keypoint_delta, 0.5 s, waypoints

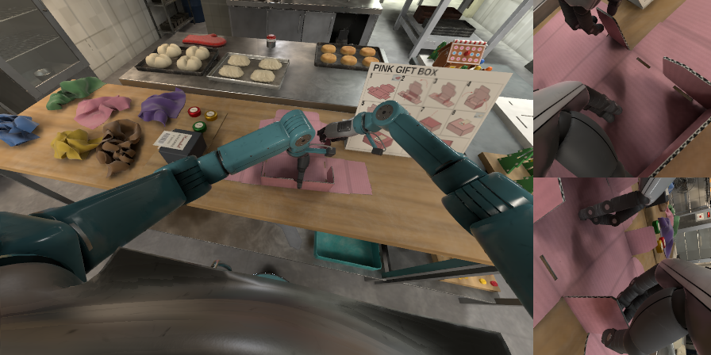R 236 479 494, 7 86 50, -99 0 13, 18, tips 15 30 124, 21 64 125, 4 62 125. L 117 501 342, 3 92 -38, -24 -36 -90, 96, tips 16 8 122, 21 -106 124, 4 -105 125. Base. Camera 541, 0 83 56, 100 0 0

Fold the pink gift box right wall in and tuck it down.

R501505503485500501515500497t500508500i500492500m500490500 L499517505497488491496501486t500499501m500478495 B500500500
